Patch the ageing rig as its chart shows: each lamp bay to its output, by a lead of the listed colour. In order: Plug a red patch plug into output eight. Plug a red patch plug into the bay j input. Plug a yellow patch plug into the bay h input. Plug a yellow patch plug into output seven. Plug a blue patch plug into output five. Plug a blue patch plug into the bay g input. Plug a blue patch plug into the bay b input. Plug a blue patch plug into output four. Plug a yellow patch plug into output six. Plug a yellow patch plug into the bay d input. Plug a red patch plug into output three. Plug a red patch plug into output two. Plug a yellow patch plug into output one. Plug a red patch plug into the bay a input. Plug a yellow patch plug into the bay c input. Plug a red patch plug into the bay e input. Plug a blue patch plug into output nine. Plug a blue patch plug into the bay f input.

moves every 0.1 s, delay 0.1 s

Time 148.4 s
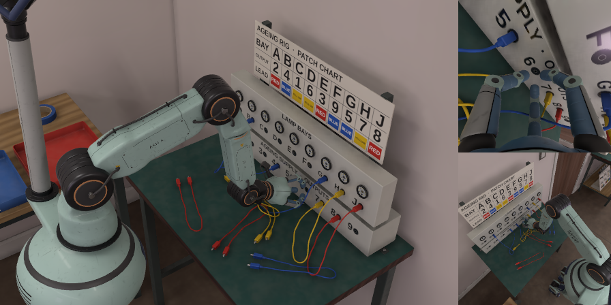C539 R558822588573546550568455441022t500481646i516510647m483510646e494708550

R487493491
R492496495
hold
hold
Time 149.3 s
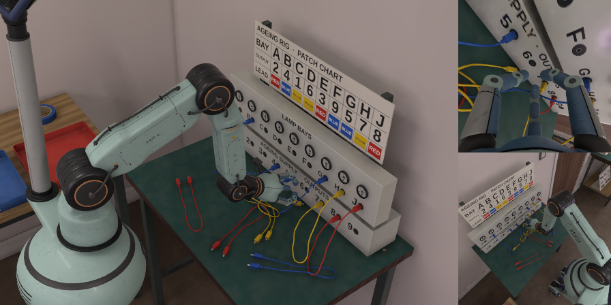C539 R551814583575548545565455439024t500480646i517510647m483510646e489697549

R483478506495512506500
R487496512496512508500
R494515515497513509500
R500529516498513509500
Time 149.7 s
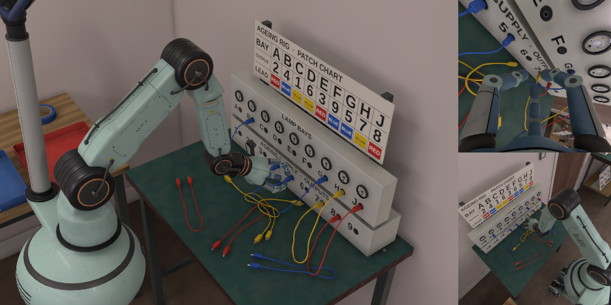C539 R544805584577558527558455432025t500479646i518510647m482510646e477684555

R505536514499513510500
R508538511500513510500
R512535508501511507500
R513531506502508505500
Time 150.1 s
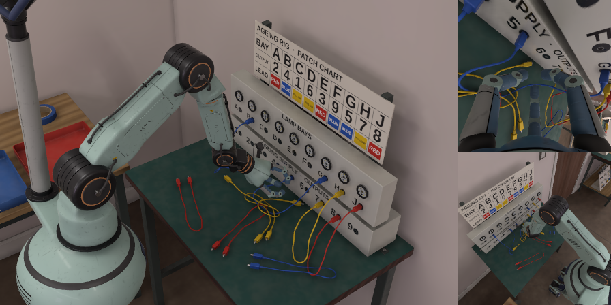C539 R546820589572569511549461422025t500479646i518510647m482510646e478694564

R509518503502504503500
hold
hold
hold
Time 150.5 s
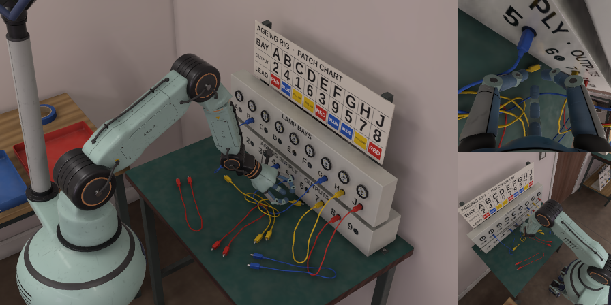C539 R550828591569572507544465417025t500479646i518510647m482510646e481702566

R500501500
R501503500
R508512500499501501500
R516520500499503501500
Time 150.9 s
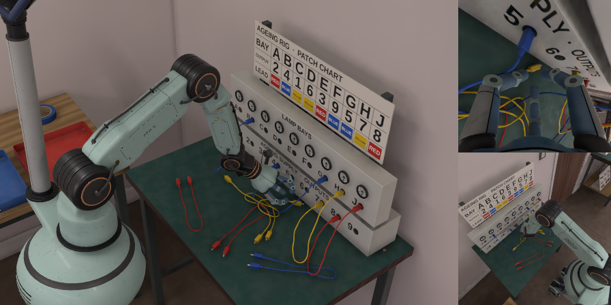C539 R550829591569572507545465417025t500479646i518510647m482510646e482702566

R519519500500502500500
R517514501
R512510501
R506509500t500499501
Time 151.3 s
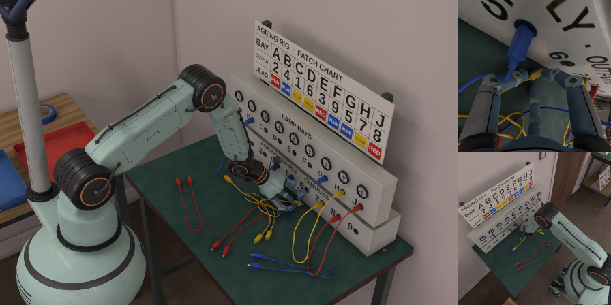C539 R557836591569572505543465416024t500481646i518510647m482510646e486711566

R504509500t500497502
R504509499t500500503i495497500m502497501
R504509499
Rt500500503i495497500
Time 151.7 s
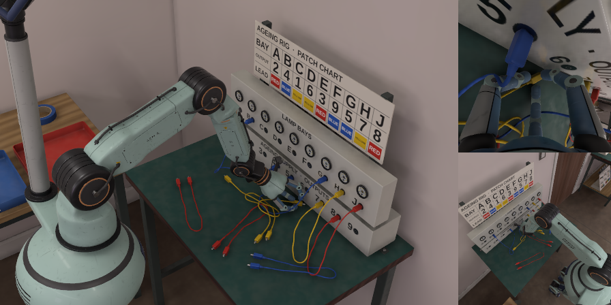C539 R557837591569572506543466416020t500485644i517510647m485512646e486712566

Rt500501502i495497500m502496501
Rt500501502i495497500
Rt500496502i495497500m498498500
Rt500497501i498499499m499496499
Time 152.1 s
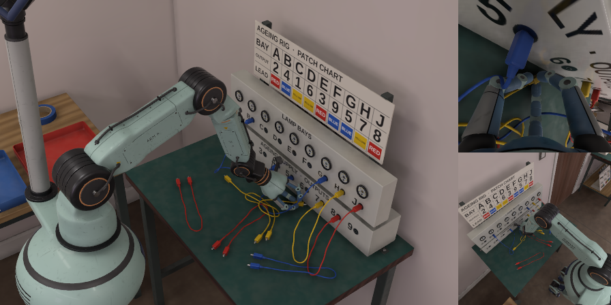C539 R558837592569572506543466416010t500489645i511506647m489510647e486712566

Rt500501500i494497497m504494498
Rt500504499i491495495m507493496
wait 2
R502505498
R502502497
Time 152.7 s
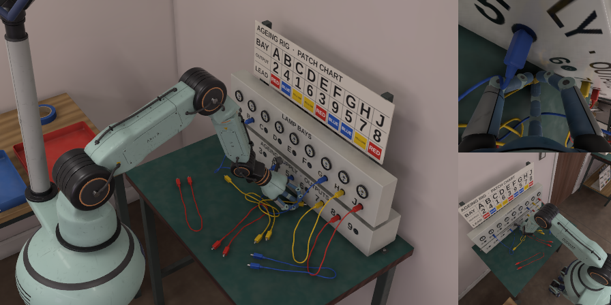C539 R558837591570572506543465416009t500489645i511505647m489509646e486713566

R498499495
R494495493
R491491493m506495497
R490488493
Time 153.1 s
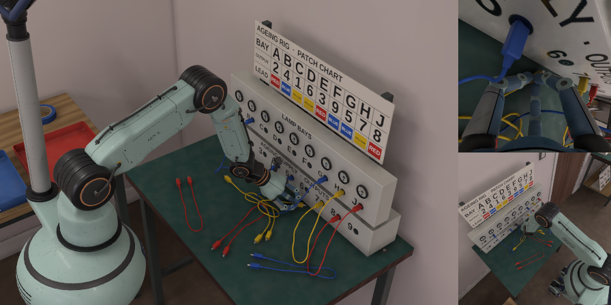C539 R556836589569572506543465416003t500488646i505502644m491507645e486710566

R493492496t500503499m504497498
Rt500504498i496498497m505497497
Rt500502501i500501502m501499502
hold
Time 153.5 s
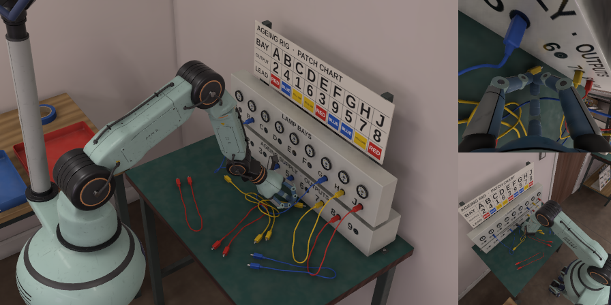C539 R554833588569572505543465417000t500490645i505502644m492505644e485706565

Rt500503501i499500502
R501501500t500505500i497498501m504497500
R505504503t500505500i496498500m505497500
R507506505t500507499i494497499m506497499
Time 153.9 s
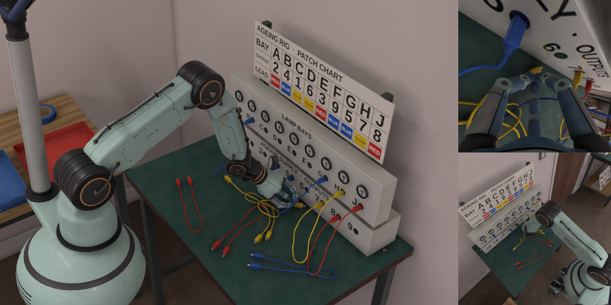C539 R554833588569572505543465417000t500491648i506503648m492504648e485707565

Rt500508499m508496499
Rt500505498i494496497m506497497
R500500500t500510495i489493493m512493493
Rt500512493i485491491m515491491
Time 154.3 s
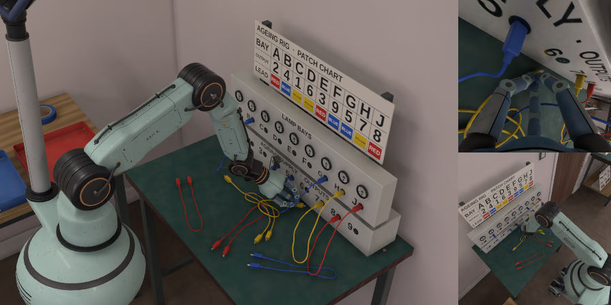C539 R556834589569572505543465417000t500493649i505504649m493504649e485708565

Rt500508495i489493493m511493493
Rt500498497i500499496m501499496
Rt500488499i510505498m491505498
Rt500487499i512507499m489507499
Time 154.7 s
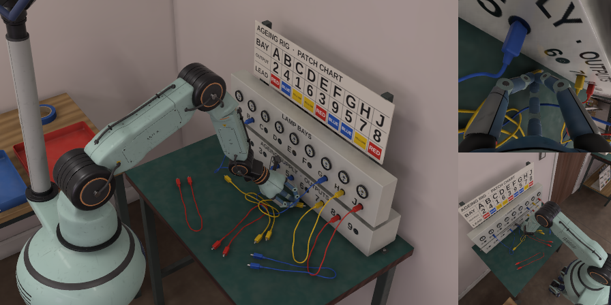C539 R556834589569572505543465417000t500491647i506503647m493504647e485709565

Rt500490500
Rm495503500
hold
hold
hold
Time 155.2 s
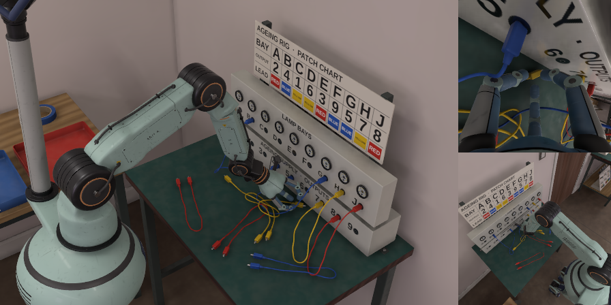C539 R556834589569572505543465417024t500479647i517510647m483510647e485709565

R495490499
R490480499
R487476499
R488479499
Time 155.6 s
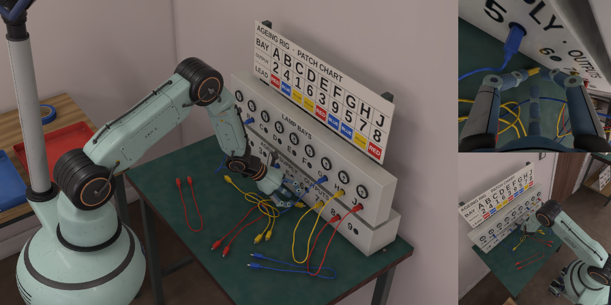C539 R553829589569572505543465417025t500479647i517510647m483510647e484704565

R493487499
hold
hold
hold
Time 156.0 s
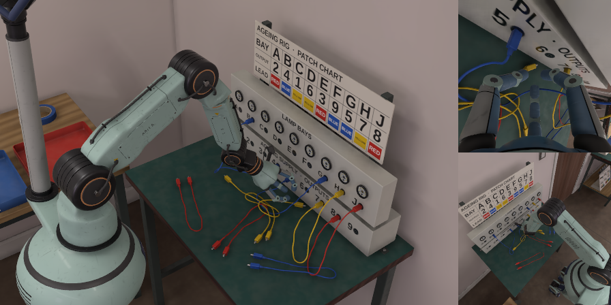C539 R551824589569572505543465417025t500479647i517510647m483510647e481698564

R499489500504501503500t500501500i498499499m501499500
R498479501507501506500t500504499i494496498m505497498
R494478503510501509500t500501500i499499500m501500500
R488483505511501512500
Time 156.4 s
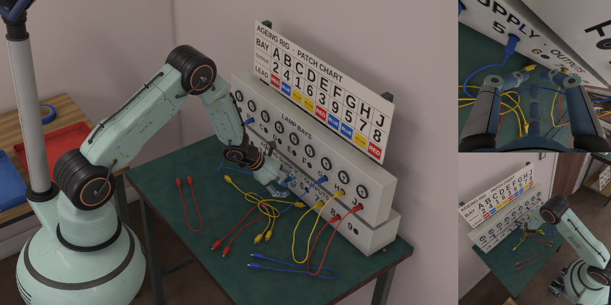C539 R550819589565575510544474414019t500482646i514508646m485509646e479693561

R483486508511501514500m498501501
R479490509509500515500
R476493511507500516500i501501500
R475496513505500517500
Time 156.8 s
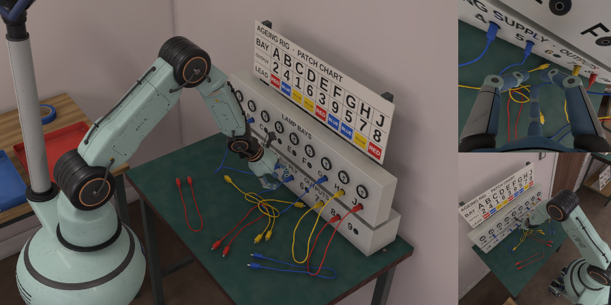C539 R541813593549585521545497411021t500481647i516509647m484509647e476684556

R472500515503500518500
R470503516500500519500
R471507516496500518500
R472512515492500517500
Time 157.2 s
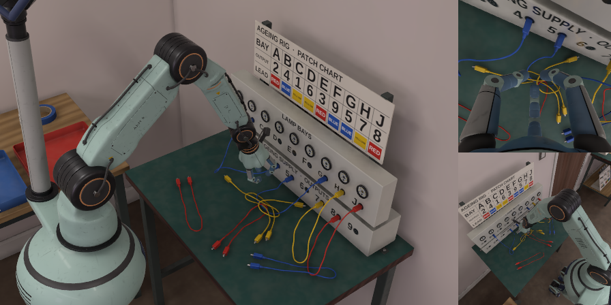C539 R528814600525594524544511411022t500481647i516510647m484509647e474682556

R474517514490501516500
R479520512488501514500
R487525509487502510500
R493528505489502506500
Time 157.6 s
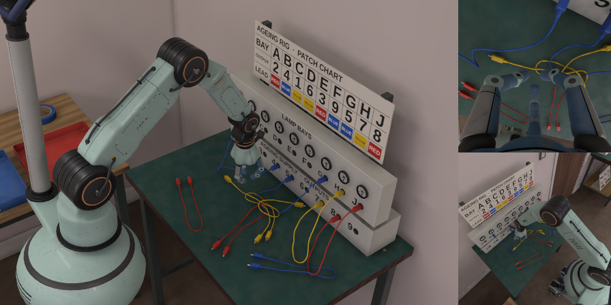C539 R518822605504600508541506409022t500481647i516510647m484509647e474689563

R497518502494501503500
hold
hold
R499511499500507500500
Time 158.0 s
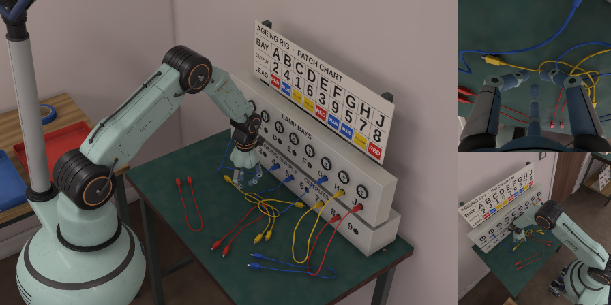C539 R516828606500600500539500408022t500481647i516510647m484509647e476697568

R499521498500512500500
R499522499500509500500
R500516500
R500511500
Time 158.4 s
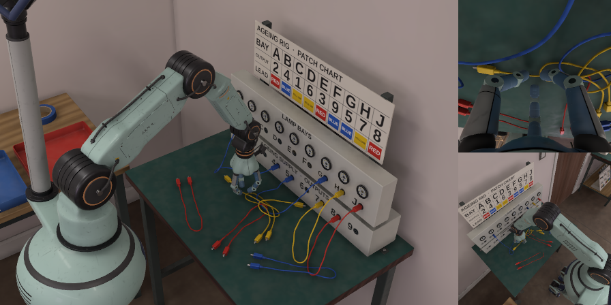C539 R516836605500600500527500404022t500481647i516510647m484509647e478702570

R500507500
hold
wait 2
Rt500505500i497498501m504497500
hold
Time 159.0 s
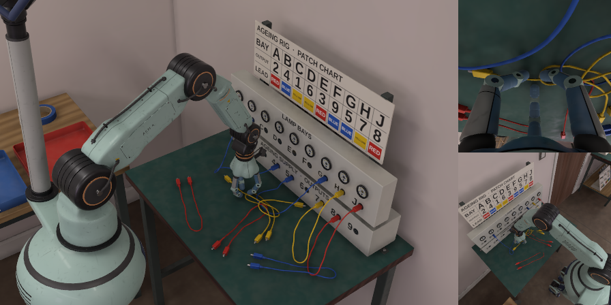C539 R516838605500600500527500404022t500481647i516510646m484509647e479704570

Rt500505500m505497500
Rt500505500i501500500m505498500
Rt500505500m505498500
Rt500505500m505497500
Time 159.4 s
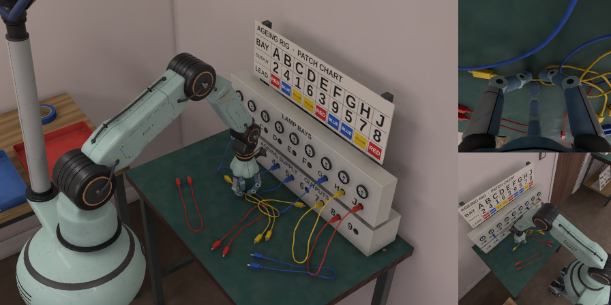C539 R516837605500600500527500404013t500487647i515509647m488506647e479704570

Rt500505500m505497500
Rt500505500m505497499
Rt500506500m506496499
Rt500506499m506496499
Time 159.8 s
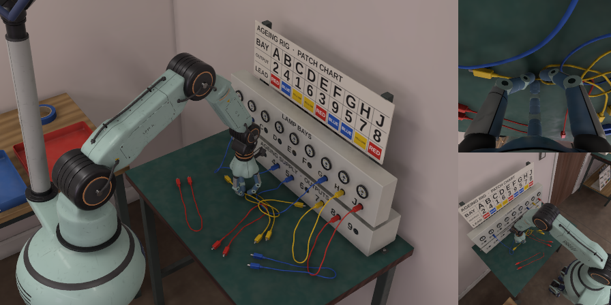C539 R516837605500600500527500404008t500492647i516509647m492505648e479704570

Rt500507499m507495499
Rt500505498i497498499m505496497
Rt500510495i491495496m511492493
Rt500514492i486492493m516489489
